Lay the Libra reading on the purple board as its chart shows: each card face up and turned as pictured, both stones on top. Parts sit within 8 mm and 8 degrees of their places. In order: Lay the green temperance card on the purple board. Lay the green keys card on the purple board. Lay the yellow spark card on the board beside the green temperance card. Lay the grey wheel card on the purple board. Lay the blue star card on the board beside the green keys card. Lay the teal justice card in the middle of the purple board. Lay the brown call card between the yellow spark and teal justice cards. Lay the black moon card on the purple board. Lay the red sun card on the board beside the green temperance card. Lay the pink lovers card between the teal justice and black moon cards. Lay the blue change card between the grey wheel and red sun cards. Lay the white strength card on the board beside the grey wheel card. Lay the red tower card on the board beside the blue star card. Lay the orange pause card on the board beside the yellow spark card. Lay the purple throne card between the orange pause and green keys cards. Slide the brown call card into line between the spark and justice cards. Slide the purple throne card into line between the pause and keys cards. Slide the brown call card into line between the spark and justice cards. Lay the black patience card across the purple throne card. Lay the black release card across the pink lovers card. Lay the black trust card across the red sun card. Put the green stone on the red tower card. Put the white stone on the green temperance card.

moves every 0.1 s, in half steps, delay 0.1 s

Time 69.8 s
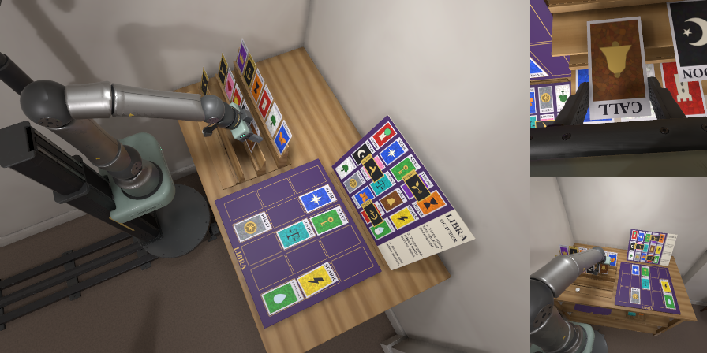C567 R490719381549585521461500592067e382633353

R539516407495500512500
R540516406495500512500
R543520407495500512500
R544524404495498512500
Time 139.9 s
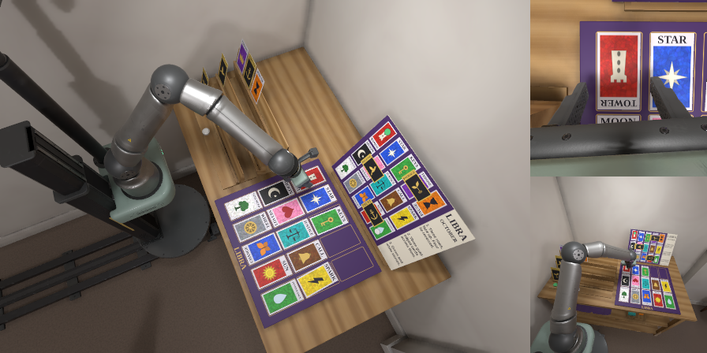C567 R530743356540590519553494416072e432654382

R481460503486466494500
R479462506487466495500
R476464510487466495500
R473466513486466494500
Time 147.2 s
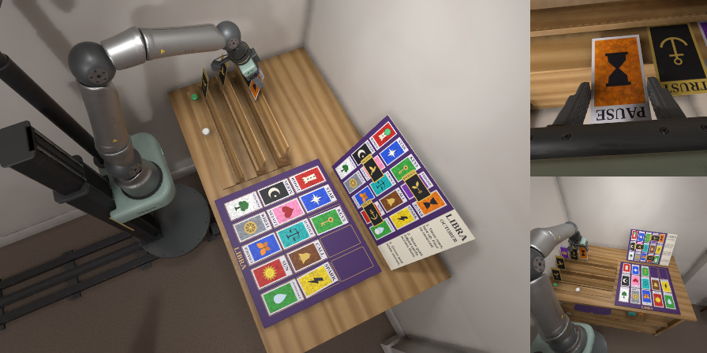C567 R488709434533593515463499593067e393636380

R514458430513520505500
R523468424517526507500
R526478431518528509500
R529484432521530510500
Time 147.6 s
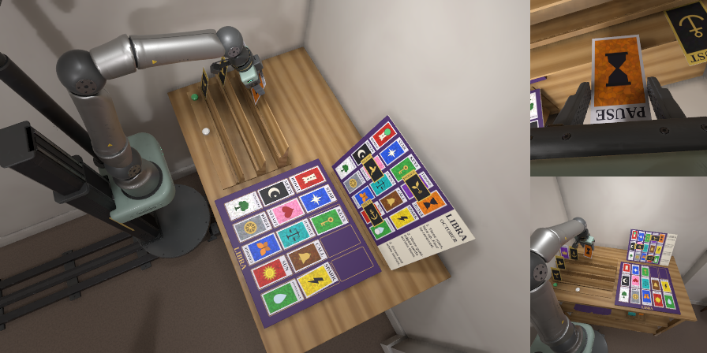C567 R493702419532593520480486597067e391635373

R530486434521530510500
R534488434520530508500
R535492436520530508500
R536494433520530508500e519504506
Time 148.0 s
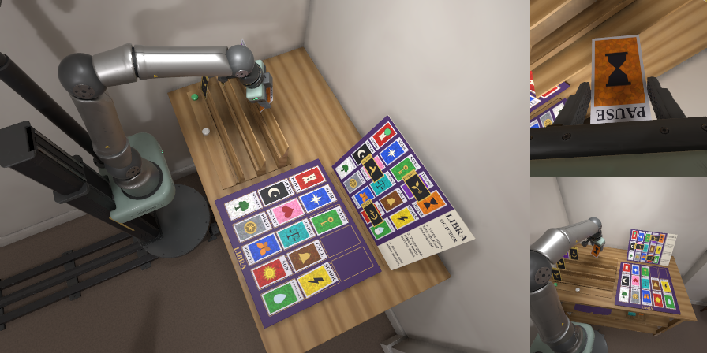C567 R499699406531591526502472596067e393635371

R538496437520530508500
R539498438520528508500
R541500435520530508500
R542500437520530508500
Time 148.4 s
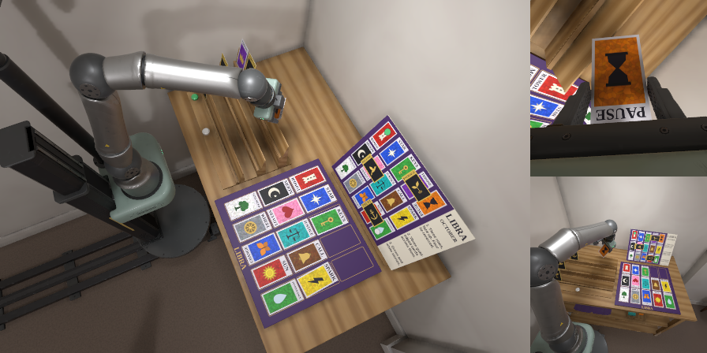C567 R509698390532588534528457586067e400636372

R542502437520530508500
R542504437520530508500
R541506439520528508500
R543508438520528508500
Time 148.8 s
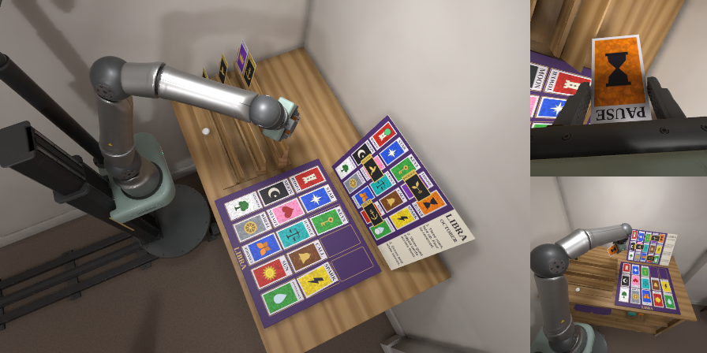C567 R518699376535585540549447569067e410640373

R545510437520530508500
R546512439520530508500
R544514440520530508500
R543516438519530506500
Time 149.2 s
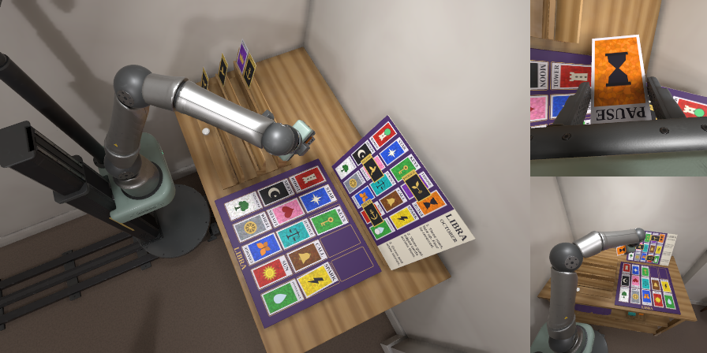C567 R528702362539581544567443547067e422645370

R543516438519530506500
R543518438520530508500
R541520439520530508500
R541522439520530508500e548536476
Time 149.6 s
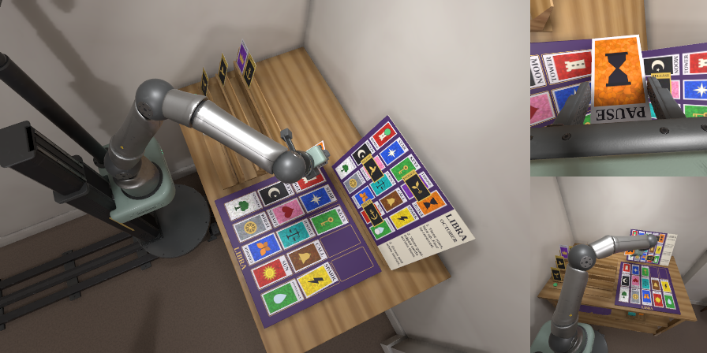C567 R538706348544577546579442521067e433652364

R539522440520530508500e547538474
R540526437520530508500
R538526437519530506500
R537528439520530508500
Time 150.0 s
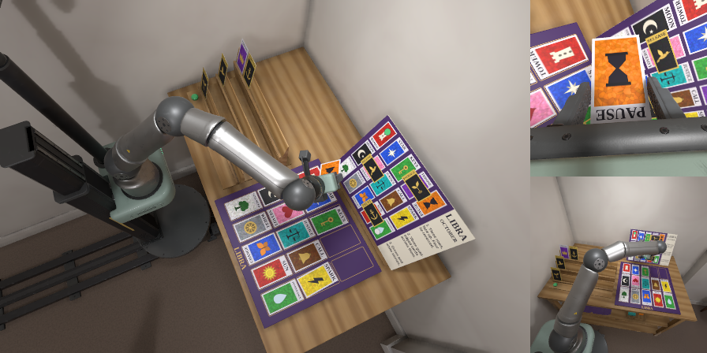C567 R547711335550573547584446494067e443660358

R535528440520530508500
R533532437520530508500
R531532437521530505500
R531536437521530505500
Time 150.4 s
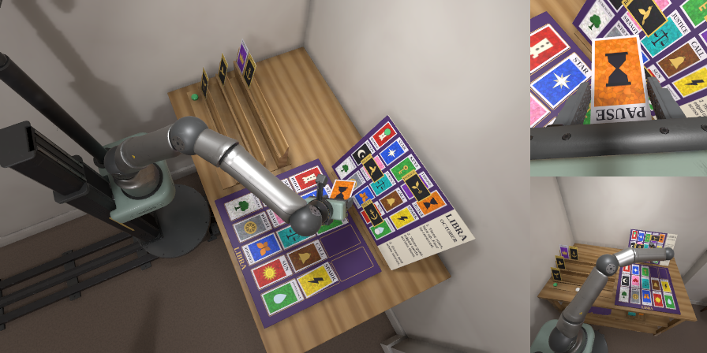C567 R554718321556569546583455467067e450669348

R530538438520530508500
R525538438520530508500
R523538437520530508500
R521542438520530508500e521546465
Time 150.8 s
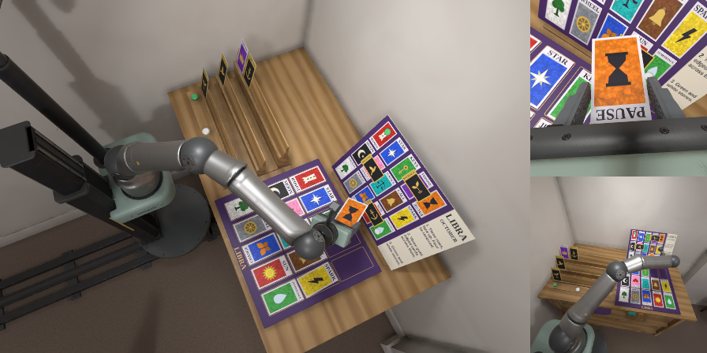C567 R560726307561566543575468442067e454678339

R521546438520530508500
R517546440519530506500
R514548439519530506500
R512550443520530508500
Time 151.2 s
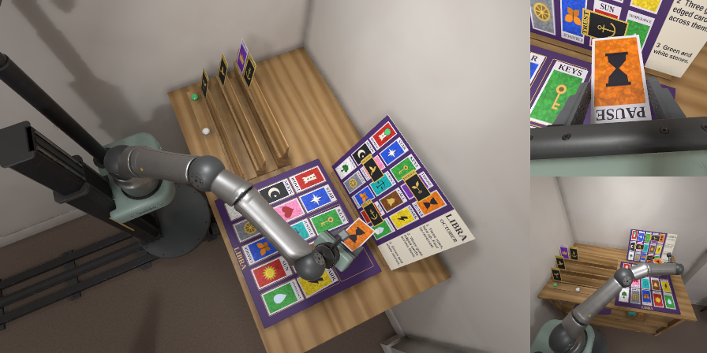C567 R564737294567564538561482423067e457689331

R508554445520530508500
R505558448517528507500
R505560455516524505500
R503554470511516504500
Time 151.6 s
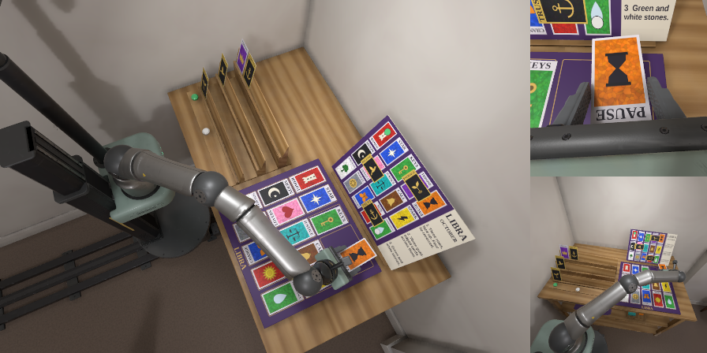C567 R566750282570563533544498410067e458698323

R501542484505508502500
R499524494
hold
hold
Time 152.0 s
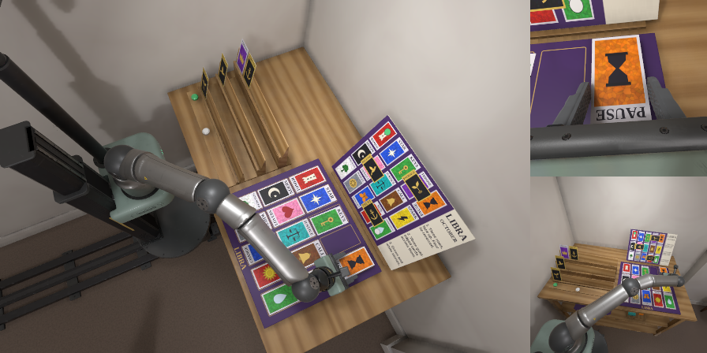C567 R566755280571563532541500409067e459702322

hold
R500510500
R502518499
R502514499
R500502500500502500509
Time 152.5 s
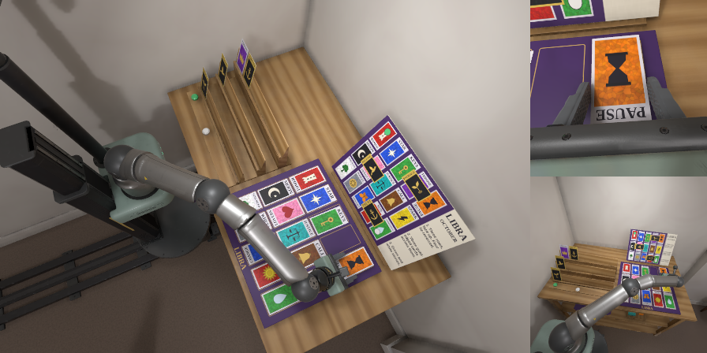C567 R566758280571563532541500409067e459703321

hold
R500500500
hold
hold
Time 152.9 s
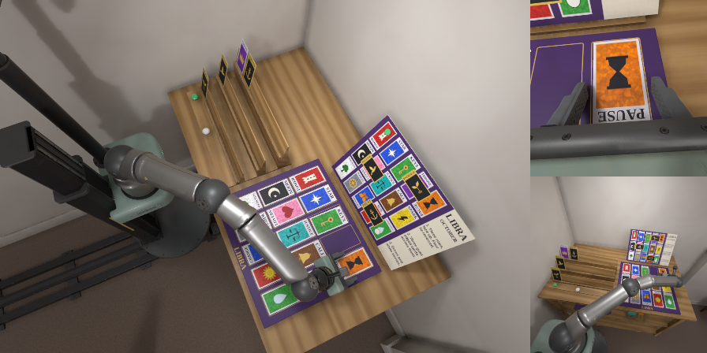C567 R566758280571563531540500408076e459702322

hold
R497476504
R493454513498498501500e498468519
R480442537492490497500e496438547
R468446561486484494500
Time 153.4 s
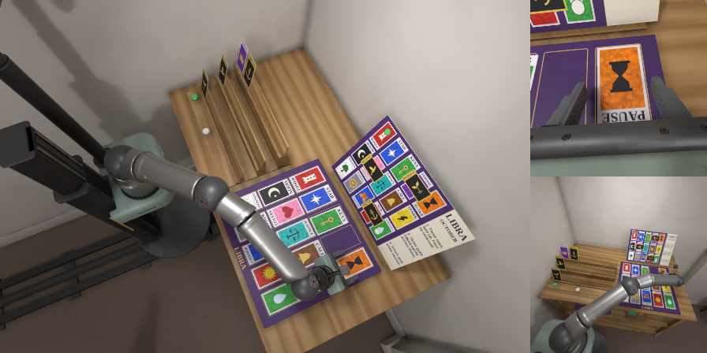C567 R564752282571564531541499409076e459695327

R461450571480480492500
R460462571478476491500
R460470571476474492500
R460472573476472492496
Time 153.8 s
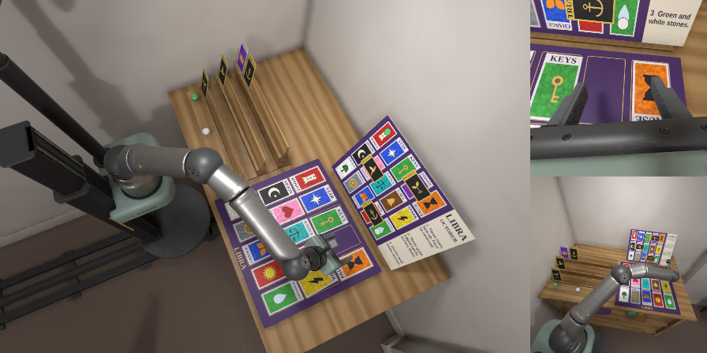C567 R556741297570563533555482418076e453676341

R460474573476472492500e469444555
R459476574476474492500e465446555
R460476576476474492500e461448551
R460478573477474489500e458450546
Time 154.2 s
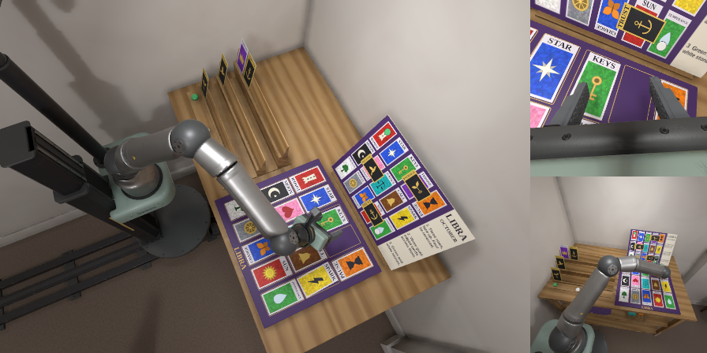C567 R547736314568565535567463436072e445663353

R461480575477472489500
R461480575476474492500
R460480573476474492500
R459480574476474492500
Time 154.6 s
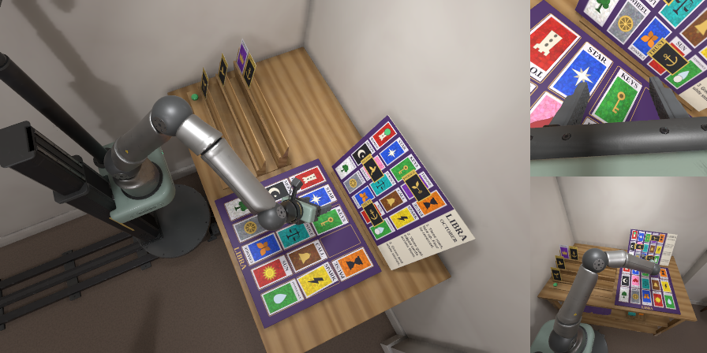C567 R538731330566566536574448459072e434652362

R461480575476474492500
R462482577478474491500
R461484575478474491500
R461482575475474490500
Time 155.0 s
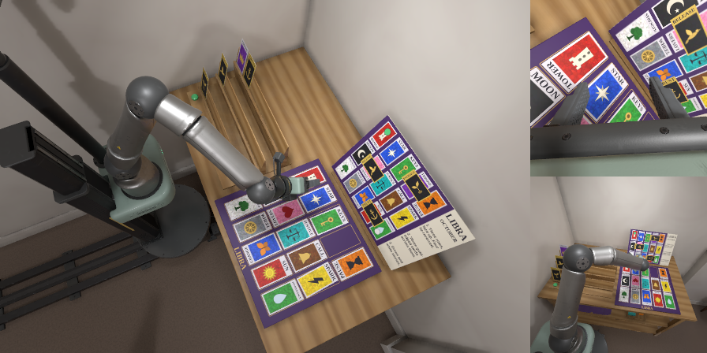C567 R529727347564567537576437484072e421644367

R460482576475474490500
R461484575478474491500
R461484575478474491500
R462486577476474492500
